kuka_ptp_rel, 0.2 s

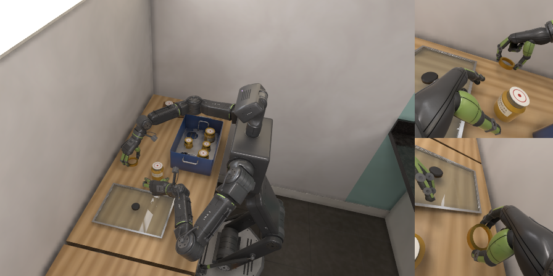R joints 80 17 -85 64 89 -51 -15, 601 8 98, -1 0 -100, 52 85 0, 51, tips 15 14 125, 24 80 125, 6 80 125, -10 42 56, -22 41 51. L joints 43 56 -78 128 -5 -48 138, 442 83 80, 29 -76 -58, -93 -36 1, 96, tips 15 9 124, 24 -102 125, 7 -103 125, -10 -40 66, -22 -39 60. Torso joints 468. Base. Camera 88 1067 1348, 9 -73 -68, -98 -20 9

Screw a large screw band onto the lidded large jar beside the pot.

R: PTP_REL {A1 -0.84, A2 -0.37, A3 3.14, A4 -1.72, A5 7.29, A6 -6.00, A7 -17.22}
R: GRIP(36.9)
L: PTP_REL {A1 -5.53, A2 -3.18, A3 1.83, A4 -3.48, A5 -10.53, A6 4.05, A7 7.92}
L: GRIP(95.8)
SET_torso({t1 0.8})
